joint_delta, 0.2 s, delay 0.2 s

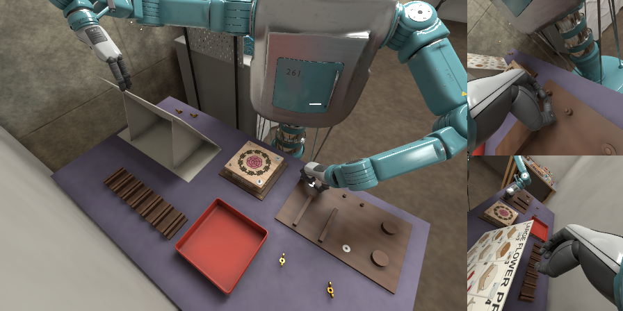R joints 115 93 -82 91 119 -92 -48, 380 -491 324, 0 0 -100, 61 79 0, 19, tips 15 30 124, 21 64 126, 4 64 125. L joints 69 33 -89 93 102 -65 -78, 374 78 -4, 0 -1 -100, 61 79 -1, 6, tips 18 -31 107, 18 -60 108, 7 -44 69. Torso joints 301. Base. Camera 830 -54 656, -61 -18 -77, -25 97 -3

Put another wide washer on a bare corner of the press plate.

R500500500500500500500501t500500500i500500500m500500500 L516509509526505487522496t500499498i501504498m500500497 B500500500
